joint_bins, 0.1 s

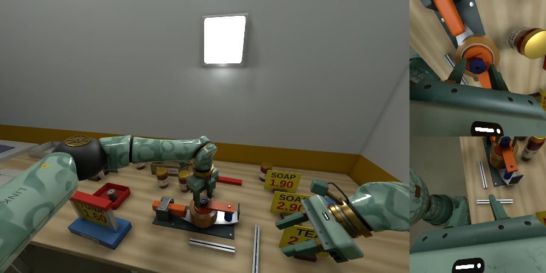R joints 114 63 -113 122 -70 49 -63, 420 -138 989, 1 71 -71, 100 0 1, 50. L joints 105 20 -105 80 -110 93 86, 550 88 923, 0 -1 -100, 81 -58 1, 50. Torso joints 288. Base. Camera 177 16 1357, 89 16 -42, 18 -98 0

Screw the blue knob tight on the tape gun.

128 128 128 128 128 128 128 115 127 127 128 126 129 128 129 117 128 128 128 128
